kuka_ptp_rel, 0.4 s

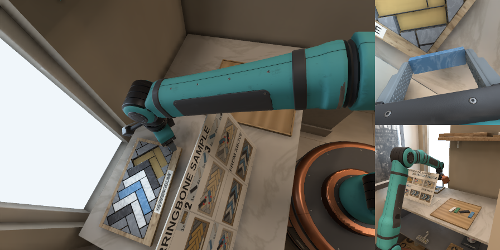R joints 1 19 92 0 69 134, 827 -19 82, 0 0 -100, 71 -71 0, 80. Base. Camera 623 198 649, 22 -43 -88, -97 -21 -14

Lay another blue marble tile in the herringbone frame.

PTP_REL {A1 -4.25, A2 2.74, A3 -2.21, A4 -0.45, A5 -0.35, A6 7.38}
GRIP(70.2)
